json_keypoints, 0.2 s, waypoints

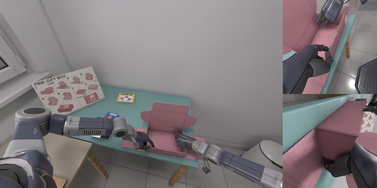R 511 -179 750, 78 -4 -62, -6 99 -14, 0, tips 17 38 123, 21 50 126, 4 49 123, -12 47 120, -28 89 109. L 369 52 801, -31 -6 -95, -68 72 17, 0, tips 32 -78 94, 27 -113 121, 5 -40 64, -10 -38 58, -22 -37 54. Base. Camera 112 16 1447, 74 13 -66, 17 -99 0
{"right": {"points": [417.0, -174.3, 825.1, 511.2, -188.7, 751.5, 509.9, -169.0, 748.8], "thumb": [17.0, 38.2, 123.2], "index": [20.6, 50.3, 125.6], "middle": [3.6, 48.6, 123.4], "ring": [-11.6, 47.0, 119.8], "little": [-28.1, 88.7, 109.4]}, "left": {"points": [405.4, 59.2, 914.9, 361.8, 59.2, 802.6, 375.3, 44.8, 799.2], "thumb": [32.2, -77.8, 94.4], "index": [27.1, -113.3, 120.6], "middle": [5.2, -40.5, 64.1], "ring": [-9.7, -37.8, 58.5], "little": [-22.3, -37.2, 54.2]}, "base": [0.0, 0.0, 0.000]}

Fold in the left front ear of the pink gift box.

{"right": {"points": [417.9, -178.4, 812.0, 514.2, -193.0, 741.1, 512.9, -173.1, 738.1], "thumb": [20.5, 67.8, 108.5], "index": [18.4, 30.2, 116.3], "middle": [4.3, 41.8, 119.8], "ring": [-11.4, 45.8, 119.3], "little": [-27.0, 87.9, 109.9]}, "left": {"points": [419.1, 60.7, 936.2, 374.7, 60.7, 824.3, 388.2, 46.4, 820.7], "thumb": [32.3, -78.5, 93.9], "index": [29.2, -112.7, 120.7], "middle": [5.2, -40.5, 64.0], "ring": [-9.7, -37.3, 58.8], "little": [-22.2, -37.2, 54.2]}, "base": [-0.4, 0.4, 0.000]}
